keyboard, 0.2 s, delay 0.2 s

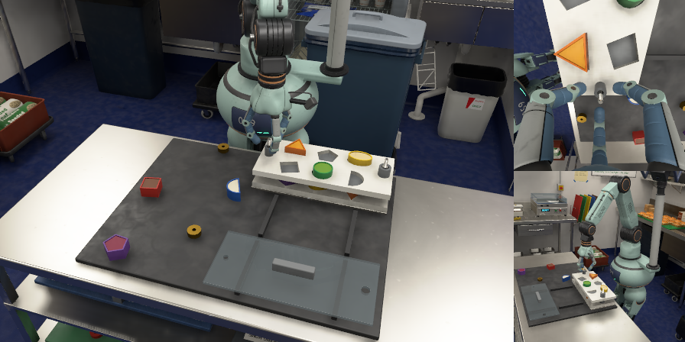R 30 603 900, -2 100 -1, -73 -1 -69, 45, tips 0 -31 146, 27 16 147, -26 15 146. Base. Camera 711, 0 61 79, 100 0 0

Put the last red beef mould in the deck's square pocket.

> a40 r13 s11 e3 z16
